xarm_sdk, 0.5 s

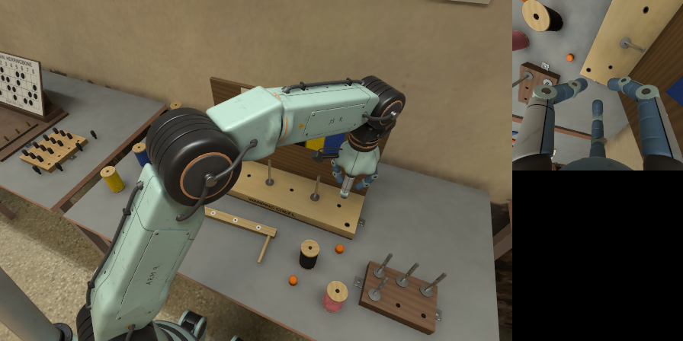R 456 -293 185, 2 1 -100, 100 -5 2, 35, tips 0 -26 146, 22 12 146, -22 13 146. Base. Camera -34 -297 753, 59 31 -75, 42 -90 -4
arm.set_servo_cartesian([455.6, -292.5, 184.5, 178.8, -0.5, 87.3])
arm.set_gripper_position(209)
arm.move_thumb(0.0, -25.7, 146.4)
arm.move_index(21.9, 12.3, 146.4)
arm.move_middle(-22.0, 12.7, 146.4)
base.move(0.0, 0.0, 0.0)

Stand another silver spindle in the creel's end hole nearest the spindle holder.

arm.set_servo_cartesian([407.5, -400.5, 177.1, 179.6, -0.1, 80.7])
arm.set_gripper_position(213)
arm.move_thumb(0.0, -25.5, 146.0)
arm.move_index(21.8, 12.5, 146.1)
arm.move_middle(-21.7, 12.5, 146.3)
